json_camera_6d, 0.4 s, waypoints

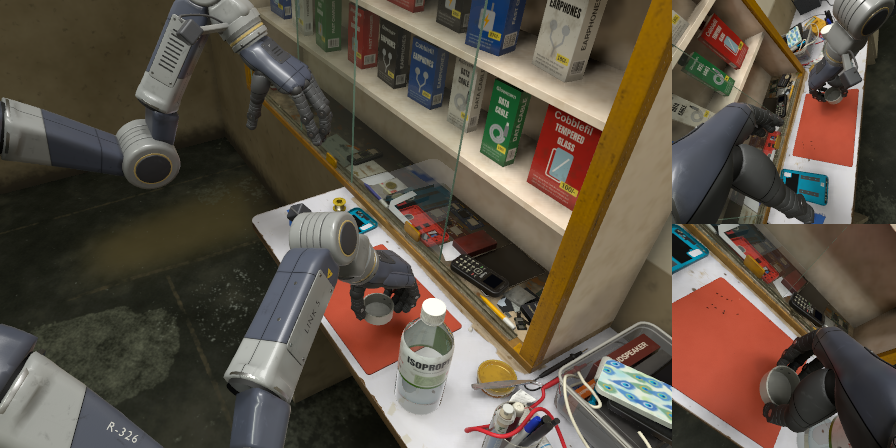R 66 127 825, -1 77 63, 80 -38 47, 44, tips 15 15 125, 21 73 125, 4 75 125, -12 68 122, -28 70 109. L -82 -149 815, -1 77 63, -93 -24 28, 96, tips 15 12 123, 21 -106 124, 4 -106 125, -13 -107 122, -28 -104 102. Camera 699, 0 -77 -63
{"right": {"position": [0.066, 0.127, 0.825], "rotation": [-0.603, -0.508, 0.615, 0.798, -0.377, 0.471], "gripper": 0.044, "thumb": [0.015, 0.015, 0.125], "index": [0.021, 0.073, 0.125], "middle": [0.004, 0.075, 0.125], "ring": [-0.012, 0.068, 0.122], "little": [-0.028, 0.070, 0.109]}, "left": {"position": [-0.082, -0.149, 0.815], "rotation": [-0.372, 0.586, -0.719, -0.928, -0.242, 0.283], "gripper": 0.096, "thumb": [0.015, 0.012, 0.123], "index": [0.021, -0.106, 0.124], "middle": [0.004, -0.106, 0.125], "ring": [-0.013, -0.107, 0.122], "little": [-0.028, -0.104, 0.102]}}

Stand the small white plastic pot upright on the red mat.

{"right": {"position": [0.065, 0.163, 0.856], "rotation": [-0.602, -0.508, 0.616, 0.798, -0.378, 0.468], "gripper": 0.030, "thumb": [0.016, 0.027, 0.123], "index": [0.021, 0.066, 0.125], "middle": [0.004, 0.070, 0.124], "ring": [-0.012, 0.068, 0.122], "little": [-0.028, 0.070, 0.109]}, "left": {"position": [-0.082, -0.149, 0.815], "rotation": [-0.365, 0.588, -0.722, -0.931, -0.235, 0.279], "gripper": 0.096, "thumb": [0.015, 0.012, 0.123], "index": [0.021, -0.106, 0.124], "middle": [0.004, -0.106, 0.125], "ring": [-0.013, -0.107, 0.122], "little": [-0.028, -0.104, 0.102]}}
